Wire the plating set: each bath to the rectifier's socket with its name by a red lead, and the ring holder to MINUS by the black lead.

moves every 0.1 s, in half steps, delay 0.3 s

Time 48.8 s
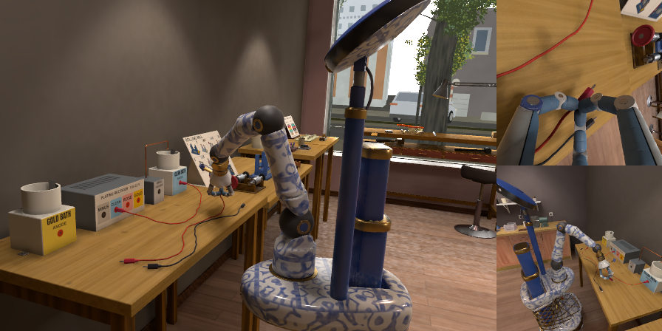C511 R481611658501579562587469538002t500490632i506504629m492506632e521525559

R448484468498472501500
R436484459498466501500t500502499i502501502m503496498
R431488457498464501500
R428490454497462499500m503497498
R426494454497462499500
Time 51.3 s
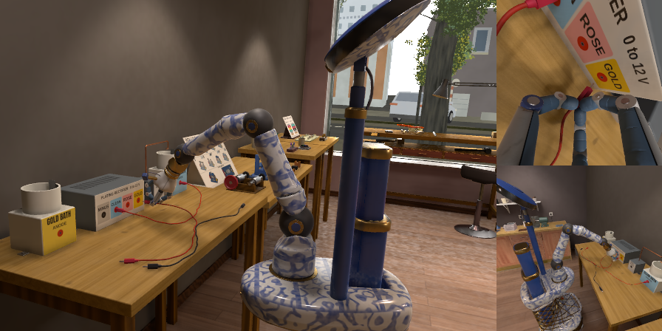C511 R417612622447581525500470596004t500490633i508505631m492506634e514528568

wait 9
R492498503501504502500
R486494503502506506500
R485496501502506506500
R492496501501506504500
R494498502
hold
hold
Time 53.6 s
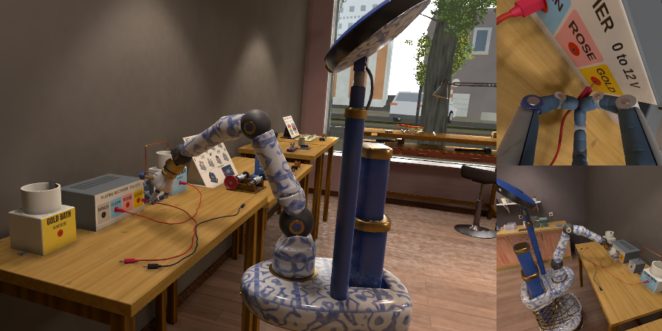C511 R413611623445578529505469595004t500490633i508505631m492506634e512529567

R489500504
hold
R496498501
Rt500502499
hold
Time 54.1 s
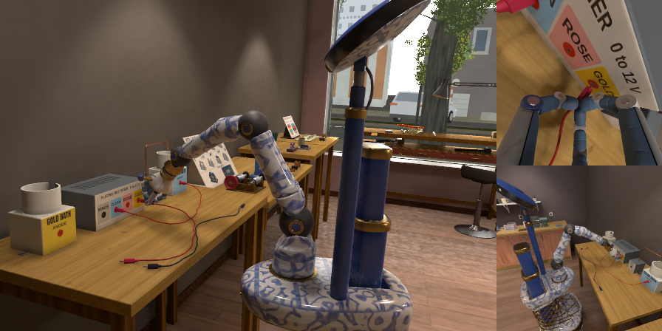C511 R411612625444577529505468595004t500490633i508505631m492506634e510530568

Rt500504498i499499500m504496497
R494500502501500504500t500508495i493496495m510493492
R489500504502500506500t500513491i487492489m516489485
R485500505502500506500t500518486i481489482m522486477
R483500506505500507500i484491485m522485477
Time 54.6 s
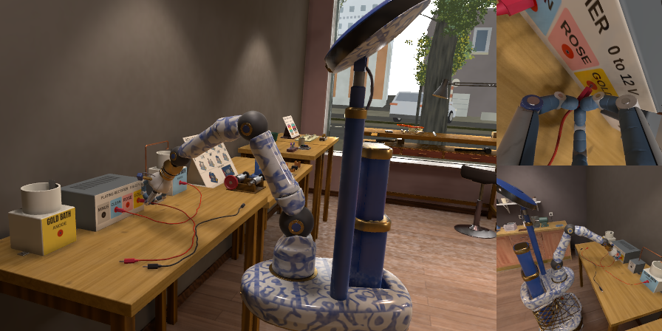C511 R411612625444577529505468595005t500490633i509505631m491506634e509530568

R479500507505500509500
R474500510505500509500
R476498511503500509500
R474496511
hold
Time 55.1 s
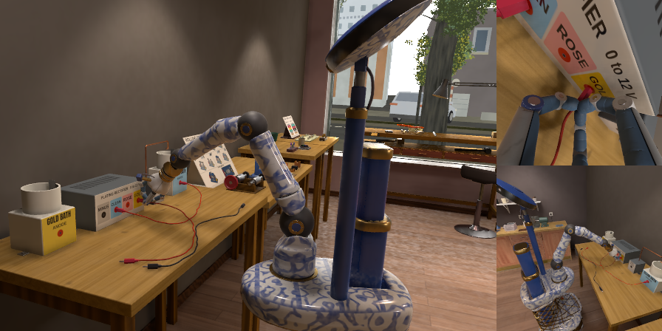C511 R409612626440574531507466594001t500491632i504503629m492506633e509531569

hold
R486498507
R495498504
R501498502
R506498498
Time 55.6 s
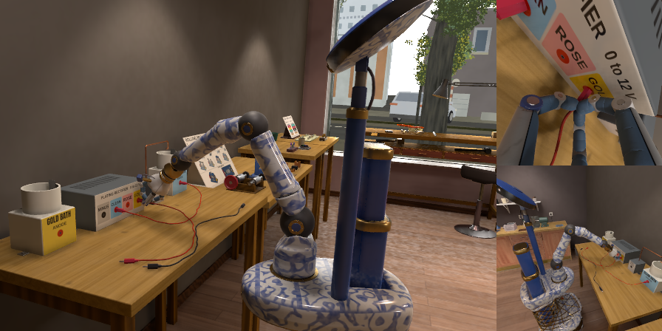C511 R408612626438572532508465593001t500490632i503502628m491506633e509531570

R506498498
hold
hold
Rt500516487i486492487m521486479
Rt500513490i490494491m517488484
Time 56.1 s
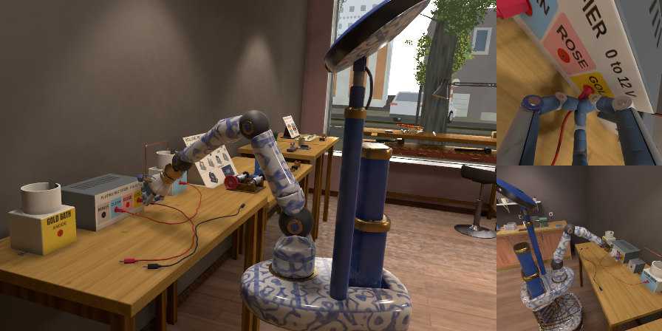C511 R409612626437571532508465593000t500491633i504503629m492507634e510530569

hold
hold
hold
Rt500513491
hold
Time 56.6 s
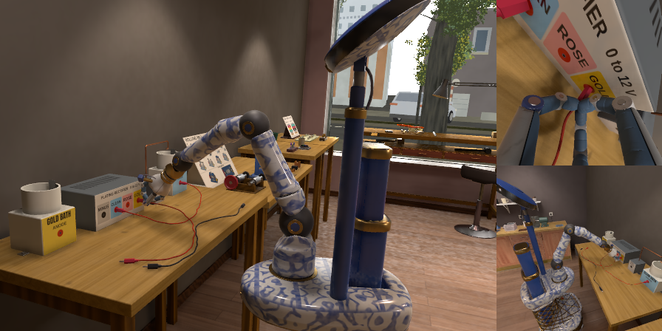C511 R409612626437571532508465593000t500491633i504503629m493507634e511530569

hold
Rm517487484
Rt500509492i493496493m513490487
R503498501t500499497i503501499m502496494
Rt500491499i511506502m492501498
Rt500489500i512507503m490503499
Rt500489502m489504501
Rt500496501m495503501
hold
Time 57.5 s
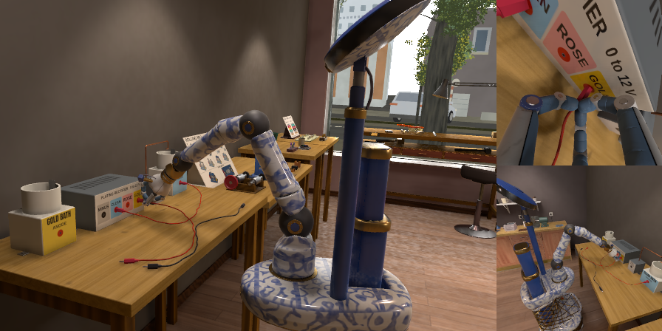C511 R409612626437571532508465593005t500488631i508504629m491506632e511530569

hold
hold
R502498499
R508490497500496500500
R512482493500490500500
R519474482500484500500
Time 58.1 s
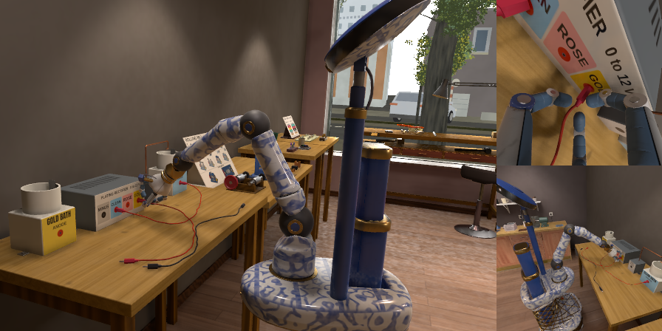C511 R409612626437571532508465593024t500480633i517510632m482510632e511530569

R524470468502480499500
R527474446499478496500
R526482425498478494500
R524492406498480494500
R524498396497482492500
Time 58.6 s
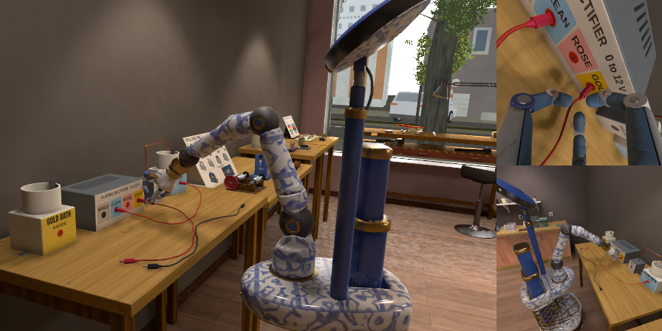C511 R414607620434571525497464593024t500480633i517510632m482510632e519527571

R523500392497482492500
R523502392497482492500
R524502389499482492500
R524504389499482492500
R524504389499482492500
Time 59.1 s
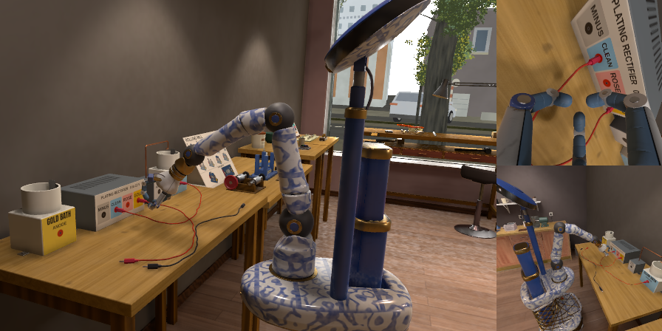C511 R420606595435575513479466592024t500480633i517510632m482510632e529523565

R522502390497484491500
R524502389498484490500
R524502389499482492500
R524502389499482492500
R523504392499482492500
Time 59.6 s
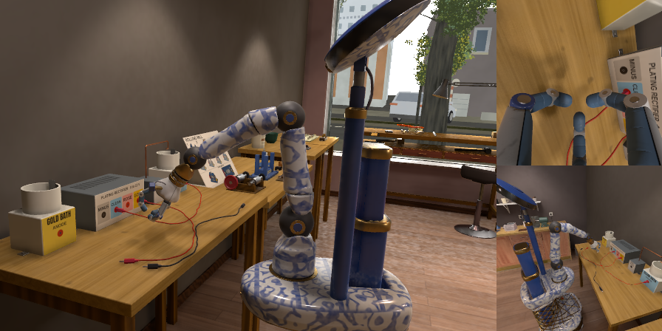C511 R426606566439579503464469588024t500480633i517510632m482510632e537521560

R523508392499482492500
R523514394500482494500
R521522401500484494500
R517530413500486494500
R514530433500490494500
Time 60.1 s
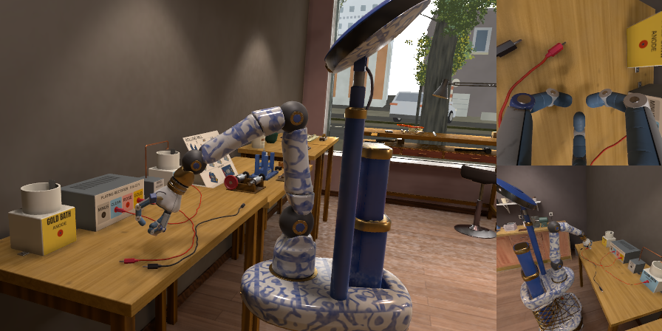C511 R432608537445583494448472581024t500480633i517510632m482510632e539521558

R510524456499492496500
R507514478
R503508490500498500500
hold
hold
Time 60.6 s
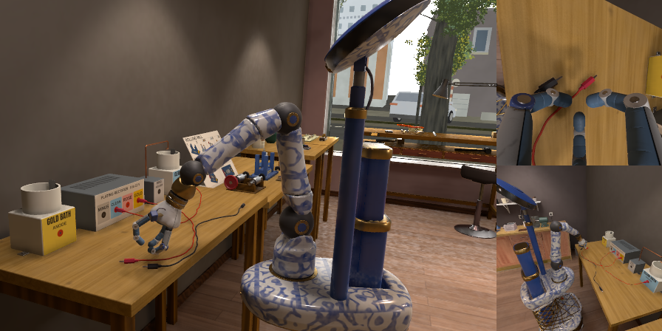C511 R436615519450586489440474575024t500480633i517510632m482510632e534522555

hold
R485508499493500498500
R470516500486502497500
R458526502481502494500
R460528502480502497500
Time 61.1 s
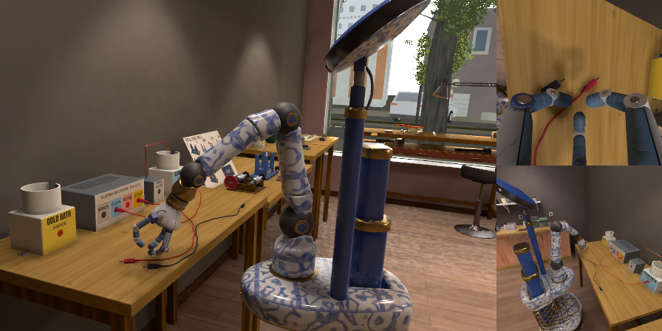C511 R436615518450586489439474575024t500480633i517510632m482510632e533522554

R471530502487502498500
R487530500494502500500
R497522499
R502516499
R499514498m497499502
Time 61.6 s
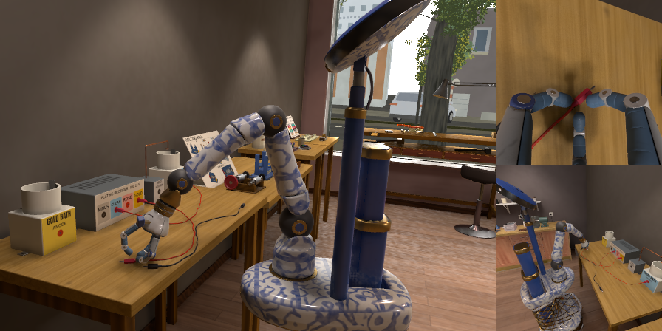C511 R428623518452585478440487579024t500480633i517510632m482510632e523525555

Rm495499503
Rm494499504
Rm493499505
Rt500503500i498499500m496498504
R498512494t500505500i496498501m500497503
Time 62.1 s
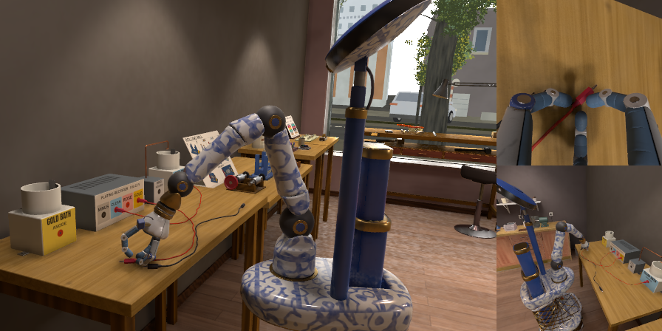C511 R428624519452585479441486579021t500480633i517510632m487510630e521525555

R497514492t500505500i496498500m500497502
Rt500505500i496497500m501497502
R499512492t500504500i495497500m500496502
R499512492t500504500i500499500m500496502
Rt500500499i498499499m498497500
Rt500502498i496496497m500496498
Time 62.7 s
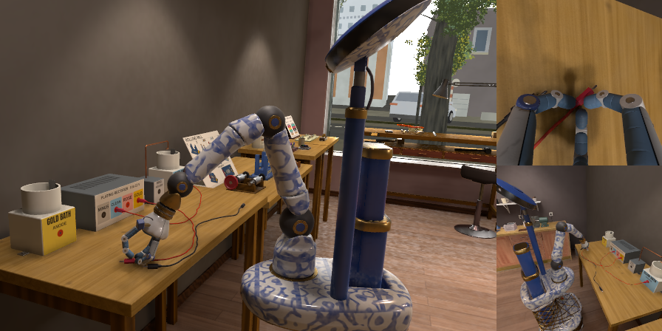C511 R428624519452585479441486579012t500486633i513508633m491509631e521525555

hold
R501506496
R501500496i498499500
R501490496501502502500
R501478497504508505500i500500501
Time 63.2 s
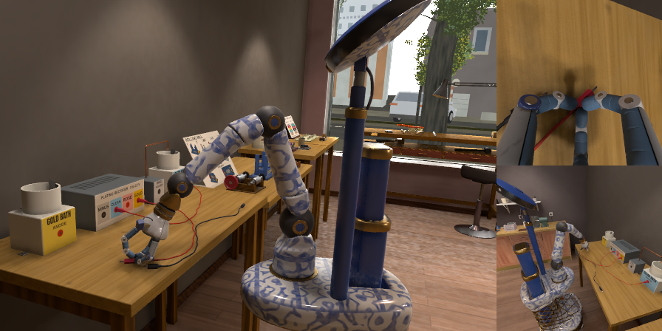C511 R428624518452585478440486579007t500488632i511506630m493508629e521525555

R504464499508514510500t500504498i497498499m501497500
R504456499512520515500t500502499i498498499
R502454499514522514500t500502499i497498499m502498500
R500460500513520512500t500498502i503501503m497502503
R498474501510514509500t500501500i499500500m501500500
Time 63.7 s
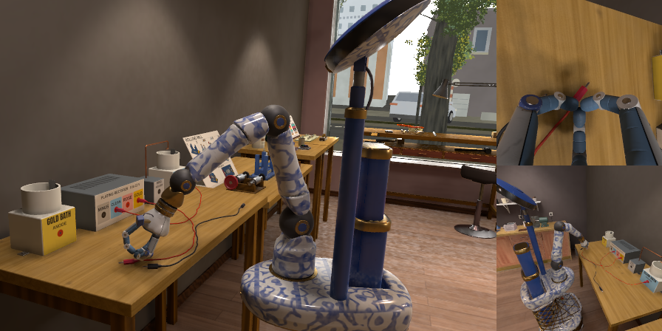C511 R428619518447583485447481582003t500490631i508505630m492505630e525524553

R497486499505508507500t500500502i501501502m499501502
R498494501t500501499i498499499m502499499
R500498500t500499501i501500502m499501502
Rm499500501
hold
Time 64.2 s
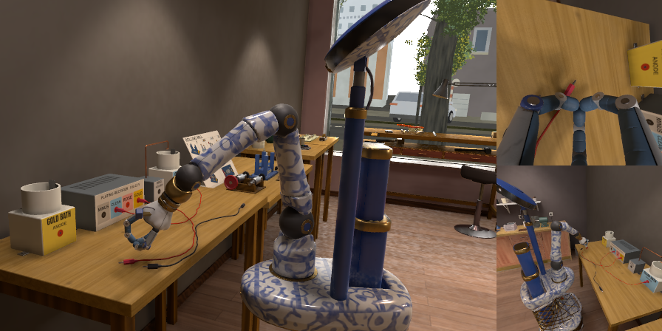C511 R427611518438579499460470587003t500491632i508505631m492505631e531523550

R501500502500498500500t500495500i504503500m496502500
R503504503501492497500t500490500i509505500m491505500
R508510504502482493500i508505500
R513516506502474489500
R515516507502468487500
R515516507502468489500
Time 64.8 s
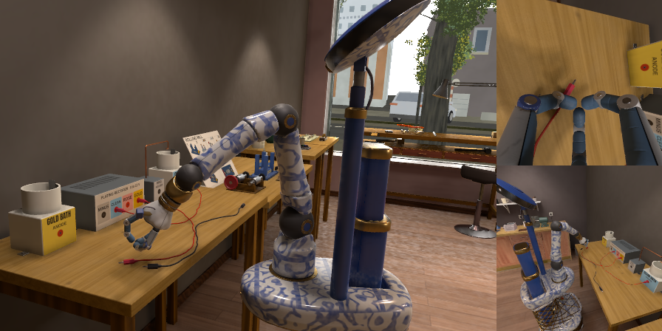C511 R428612518439579498458470585012t500485632i512507632m488507632e531523550

R513514506503472490500
R510510503502482493500
R504504501501490496500
hold
hold
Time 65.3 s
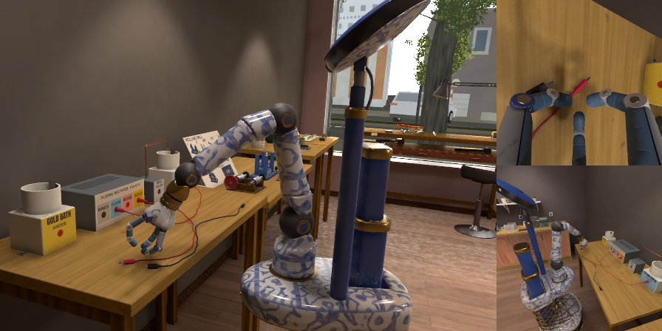C511 R432616519449585485435473571024t500480632i517510633m483510632e530523553

hold
R489510500
R480518497497498499500
R475528494495496498500
R477532496
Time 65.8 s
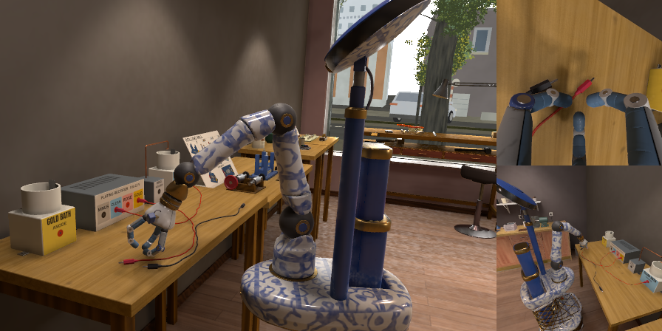C511 R432616519451586483432474568024t500480632i517510633m483510632e530523554

R487532498498498501500
R496526499
R500516500
R499512498m499500501
R499512498t500499501
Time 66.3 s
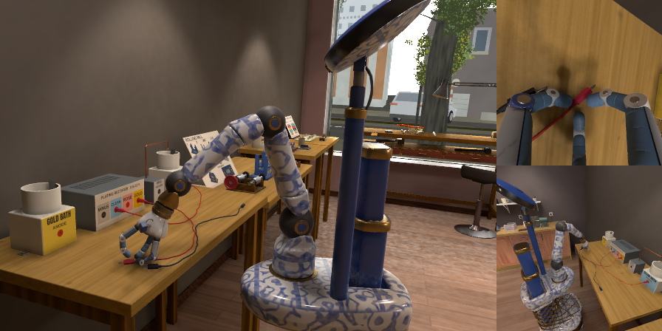C511 R427624518452586480430476567023t500480632i517510633m483510632e522525553

Rm498499502
Rt500498502m497499502
hold
Rt500501502i497499500m499498502
R499512496t500504501i496497500m502497501
R500512494i496497500
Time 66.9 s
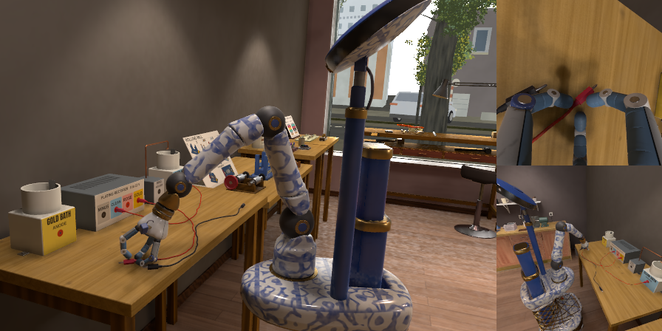C511 R427624518452586481430476567022t500481631i517510633m484511631e521525552

R500512494t500504501i500499500m502496501
R502512493t500504500m502496500
Rt500499500m503496500
Ri500499500m502495500
Rt500499501m500497501
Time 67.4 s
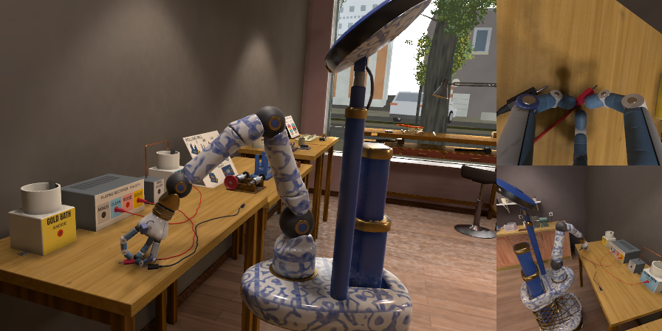C511 R427624518452586481430476567016t500485632i515510632m487510632e521525552

Rt500502499i497498498m501497498
R499506498t500503499i496497498m501497498
R499498498
R499478498499508504500
R500460500497516510500i498499500m501498499
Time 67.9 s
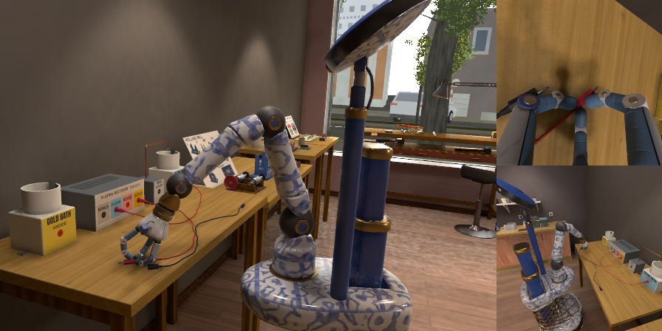C511 R428624517452586480430476567012t500487631i515509631m491508632e521525552

R502446499497522516500t500502499i498499499m502498498
R501444502500524517500t500502500i499500500m502498499
R502458499500520513500i499499500
R500478500500512506500t500502499i499499500
R498492501t500502499
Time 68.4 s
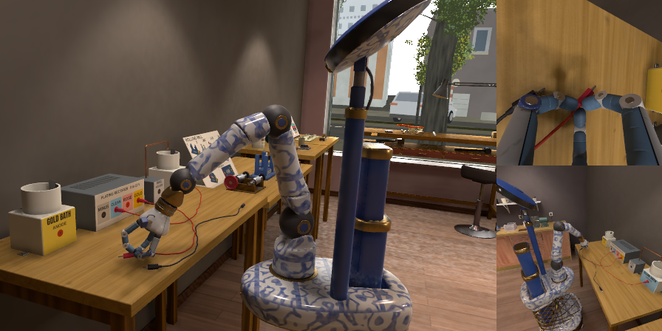C511 R427618517445582484438473574007t500489631i511507630m491506631e527524551

Rm503497498
hold
Rt500503499i498499500m504497498
R498500501t500505498i497498499m505496496
R484494504500504500500
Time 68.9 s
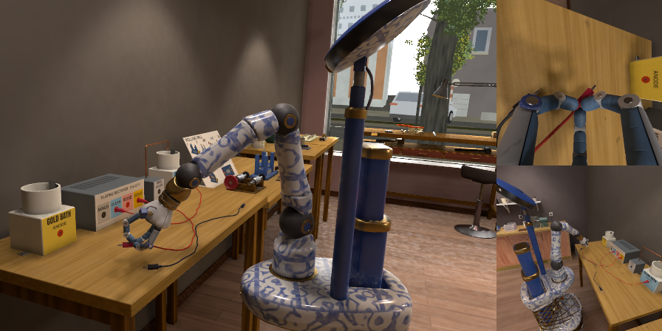C511 R427611518439579490447470579006t500489631i510506630m491507631e531523551

R469488507500510500500t500505497i497499499m506495496
R445484513500518500500
R425482521501526502500
R405486526501532502500
R397490527501534502500
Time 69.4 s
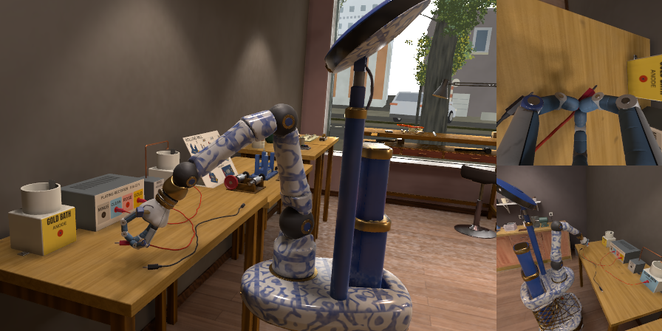C511 R424610518439579492450470581003t500491632i508504629m492507632e530523550

R391496529501536502500t500505497i498499500m506494495
R393502528501536502500
R406512528501534502500
R422520524501530504500
R445520518501524504500t500504498i500500501m505495496
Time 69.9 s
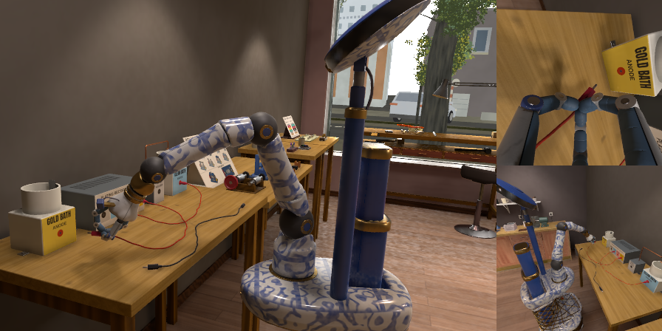C511 R401607525439579509473469591002t500491632i507504629m492507632e513531540

R465518510501516502500i501500501m504495497
R484510508501508502500t500503499i502501502m503496498
R492504503501504502500m502496498
hold
Ri502501502
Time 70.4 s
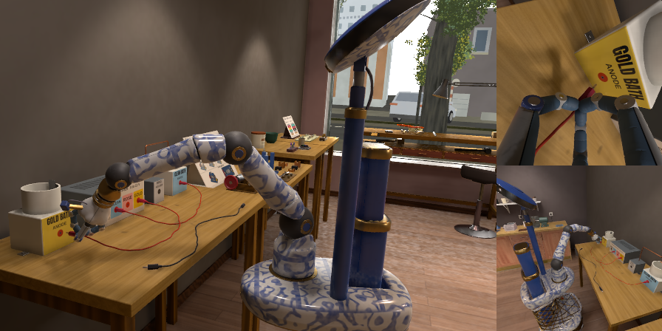C511 R383611531443579523496469595002t500491632i507504629m492507633e497544533

R501500502t500502499m502497498
Rm501497498
Ri502501501
hold
Rm501497499
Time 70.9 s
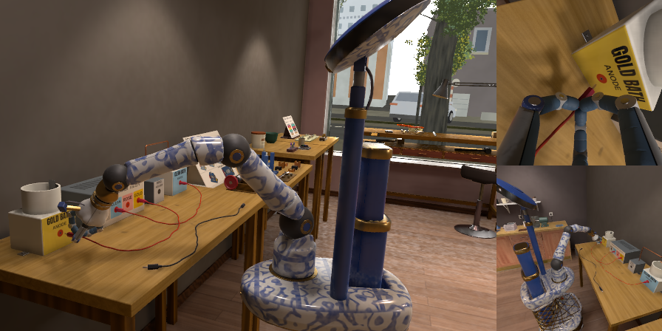C511 R382612531443578525498468595003t500491633i508505631m492507633e496545532

hold
R498500501i501501501
R492498501
R486496503499502503500
R488496502
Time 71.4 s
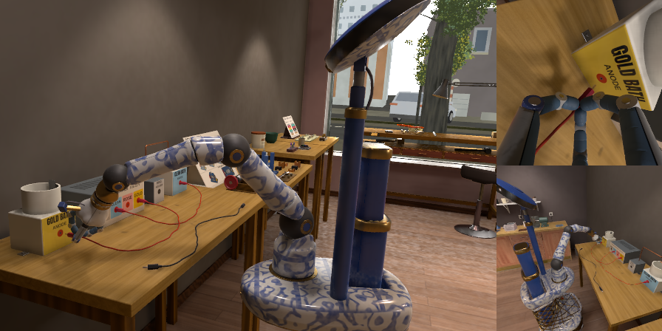C511 R382612531443578525498468595004t500491633i509505631m491507634e496545532

R492498503501502502500
R496498501
hold
hold
hold
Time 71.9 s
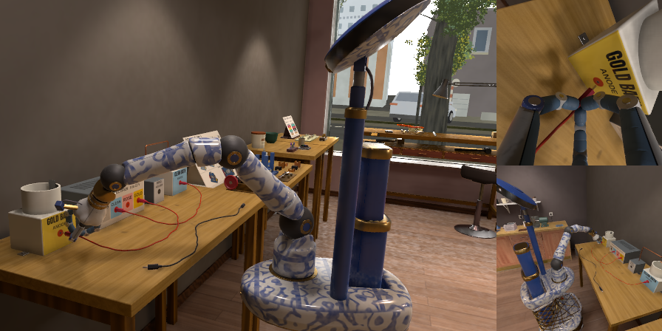C511 R380612532442577525499469595005t500491633i510506632m491507634e494546532

hold
R496498501499498496500
R492496503496496495500
R493498505496496495500
R495502504
R496508506
R493510509
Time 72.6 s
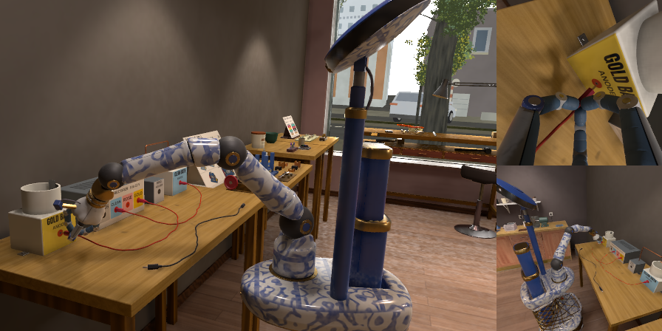C511 R379611532443579524497469595005t500491633i510506632m491507634e493547533

R490504508
R489500504
R492498503
hold
hold
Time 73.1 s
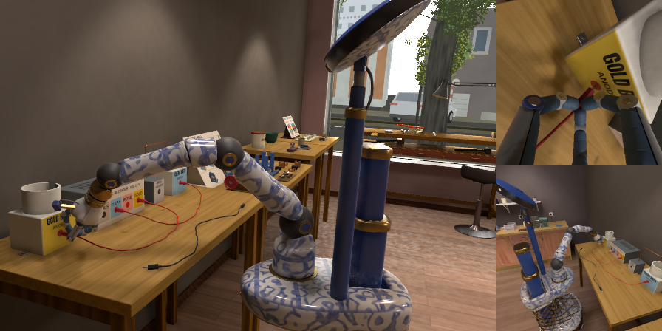C511 R377613534444580523496470595005t500491633i510506632m491507634e491548534

hold
R494500502501500504500t500506496i496497497m507495494
R489500504503500508500t500511492i488493491m514491488
R485500505505500509500t500517487i482490484m521487480
R481500507504500511500t500518485i484491485m522486477
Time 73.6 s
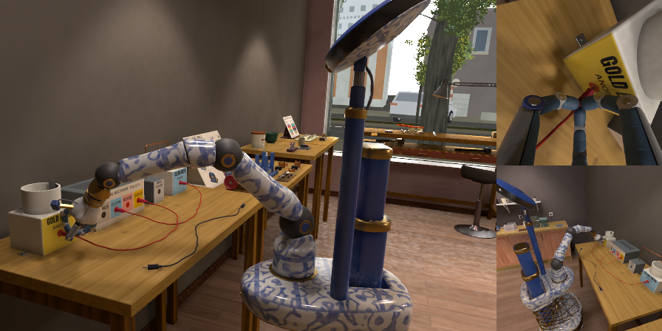C511 R376612534444579523496470595005t500491634i510506632m491506634e490549535

R480500509504500511500m522485478
R478500510504500511500i486491486
R476498511503500509500t500518486
R474498511503500508500
R474498511502500506500
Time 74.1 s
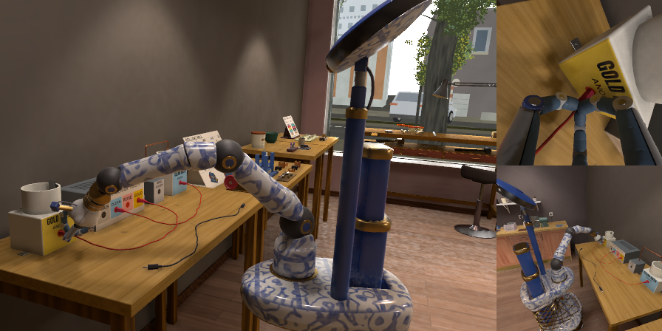C511 R374613534438574525499467594001t500491633i504503628m491507633e491549532

hold
hold
R484500508
R493500505
R501500502
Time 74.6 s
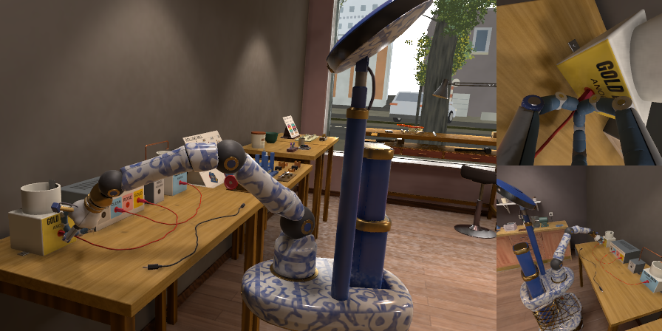C511 R374612534435571527500465594001t500491633i503503628m490506633e492549531

R505500502
R505500502
hold
Ri486491486m523485477
hold
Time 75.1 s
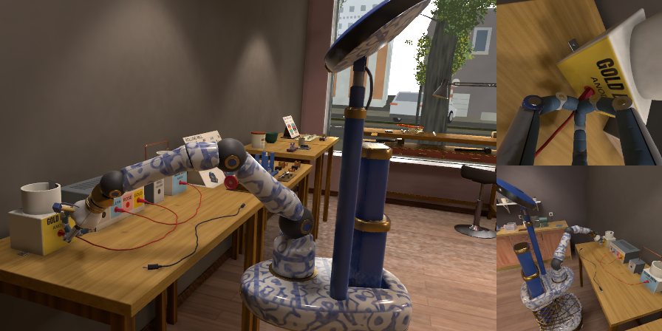C511 R374612535434571527500465594000t500491633i504503629m491506633e493548530

Rm522485477
Rt500512489i491494491m516489484
Rt500499496i503501499m502497494
R504496499t500490499i512506503m492503498
Rt500488500i512507504m490504500
Rt500490501m489504501
Rt500496500m495502501
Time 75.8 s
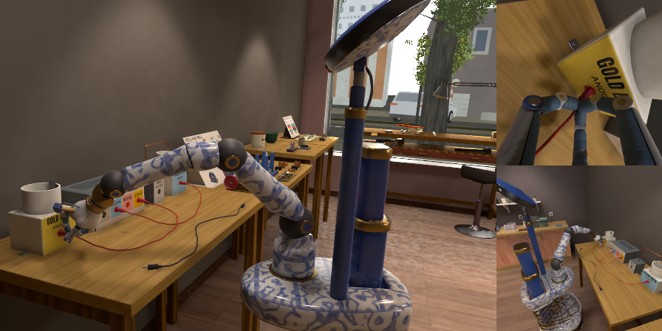C511 R375613535435571527500465594001t500491633i505503629m492507633e493548530

hold
R500500500t500501500m501500500
hold
R504498499500498500500
R511488496500494500500
R519476493500488500500
R536470487499482498500
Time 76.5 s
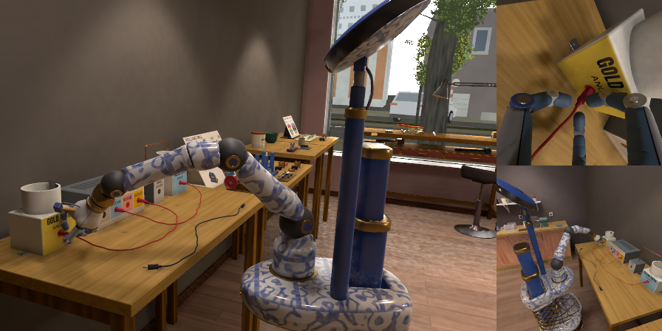C511 R375612534435571527500465594024t500480632i517510633m483510632e494547530

R554472485499478496500
R575478479498476494500
R591486476499476492500
R604496471498478490500
R609502471498480488500
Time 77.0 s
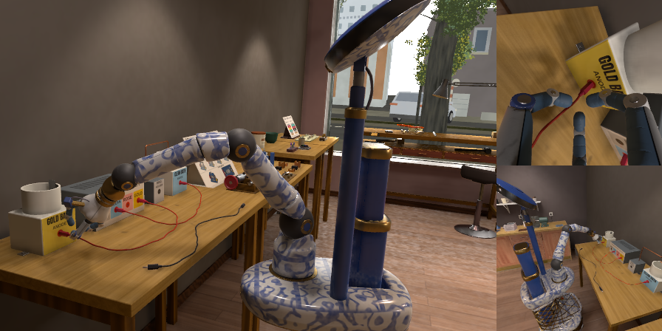C511 R382607532432571518489465593023t500480632i517510633m483510632e501539534

R611504472500482487500
R611504472500482487500
R613504472500480487500
R613504472500480487500
R611508472502480487500
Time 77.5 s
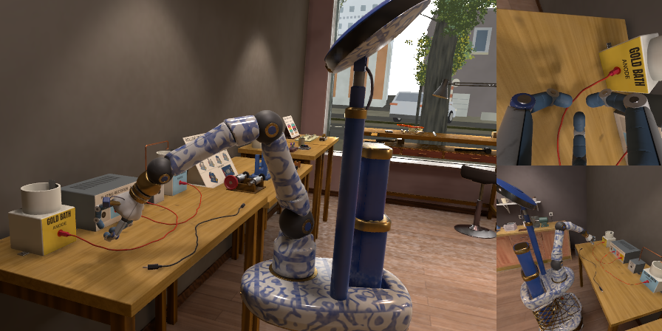C511 R408606524436576505468468589023t500480632i517510633m483510632e521527543

R609516471502482487500
R599526475502484487500
R588532479502486489500
R567530484501488491500
R545524488500492494500
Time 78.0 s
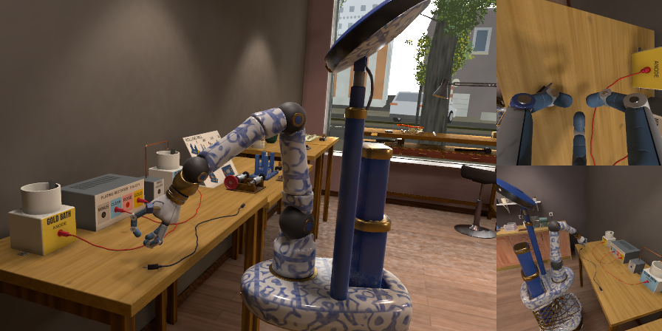C511 R437608517443582494450471582023t500480632i517510633m483510632e538522554

R523516494501496496500
R509508497
hold
hold
hold
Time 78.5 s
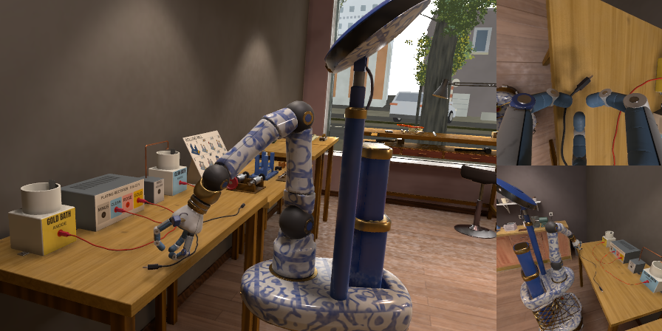C511 R452615512449585490442474577023t500480632i517510633m483510632e543521558

R489510498499498498500
R476520494499494498500
R469532492500494500500
R471536491500494500500
R483534493
